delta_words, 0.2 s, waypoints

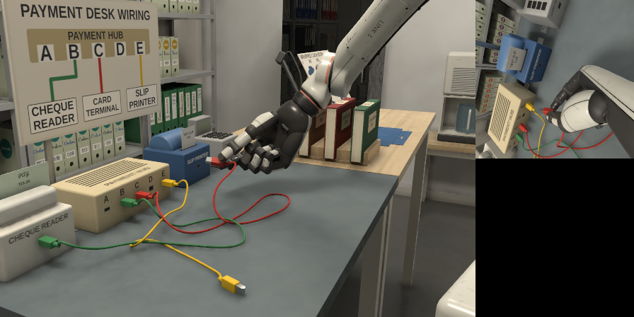R -24 266 961, -82 31 -49, -7 79 61, 0, tips 23 62 176, 22 89 177, 9 64 89, -14 61 79, -31 59 72. Base. Camera 1223, 0 27 96, 100 0 0

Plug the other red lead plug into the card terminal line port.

R right 15 up 1 away 47 tipnear 7 cw 6 tipright 2t502521492i504478492m500500500r500500500l501500500 B500500500
